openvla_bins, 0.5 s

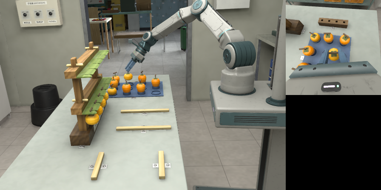R -92 -159 1714, -60 79 16, -20 -34 92, 30. Base. Camera 581, -5 -93 -36

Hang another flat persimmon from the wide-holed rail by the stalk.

126 120 39 129 142 134 70 128 128 128
